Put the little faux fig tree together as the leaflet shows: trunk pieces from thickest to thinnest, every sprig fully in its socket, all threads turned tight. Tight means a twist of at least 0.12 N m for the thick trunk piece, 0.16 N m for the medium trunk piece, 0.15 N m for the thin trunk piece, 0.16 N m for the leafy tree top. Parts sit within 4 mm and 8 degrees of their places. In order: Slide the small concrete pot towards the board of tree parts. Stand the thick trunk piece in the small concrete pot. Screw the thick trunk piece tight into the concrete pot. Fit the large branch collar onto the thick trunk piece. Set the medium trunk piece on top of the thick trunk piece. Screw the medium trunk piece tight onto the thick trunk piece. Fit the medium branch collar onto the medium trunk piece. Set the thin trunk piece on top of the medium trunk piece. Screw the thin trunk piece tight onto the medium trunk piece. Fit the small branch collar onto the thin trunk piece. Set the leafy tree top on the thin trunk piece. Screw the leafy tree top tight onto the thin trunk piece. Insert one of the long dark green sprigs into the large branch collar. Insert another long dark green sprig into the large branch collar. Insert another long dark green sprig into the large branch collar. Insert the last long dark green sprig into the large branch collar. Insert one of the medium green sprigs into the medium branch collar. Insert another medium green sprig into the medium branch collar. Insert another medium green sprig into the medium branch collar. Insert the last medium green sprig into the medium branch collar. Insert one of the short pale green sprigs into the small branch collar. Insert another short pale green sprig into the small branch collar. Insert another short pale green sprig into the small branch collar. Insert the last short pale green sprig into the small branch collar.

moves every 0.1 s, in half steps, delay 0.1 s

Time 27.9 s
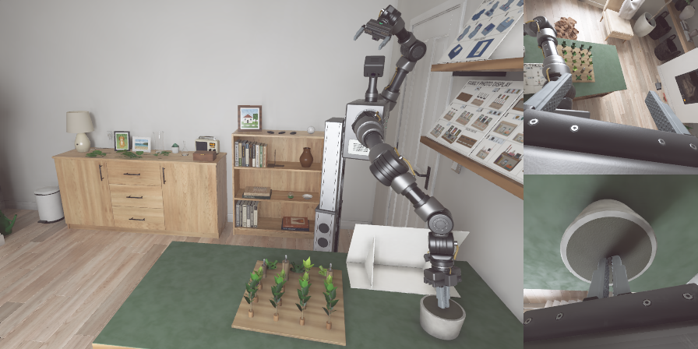C517 R659684483509597476596498527007e615576527 L620465640440559446421465550110e701465709

R438494510
R435494509
R432494512
R428494514
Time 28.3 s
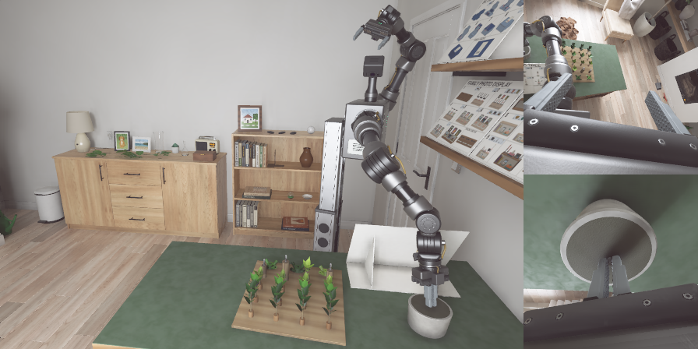C517 R648685484507597476596499527007e608573527 L619465640440559446421465550110e701465709

R423494516
R416494516
R414494515
R414494515
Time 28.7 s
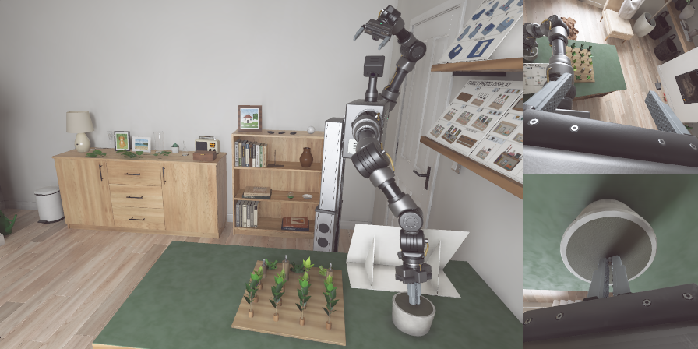C517 R635685487508597476596499527007e599569528 L620465640440559446421465550110e701465709

R415494517
R415494517
R416494516
R418494516
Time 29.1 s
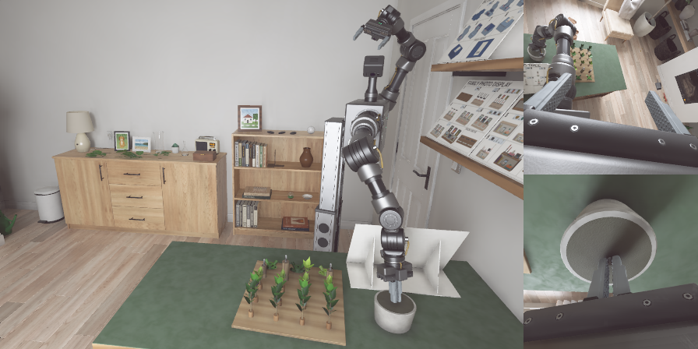C517 R620685489508597476596499527007e591564530 L620465640440559446421465550110e701465709

R425494515
R432494512
R440492512
R450492510
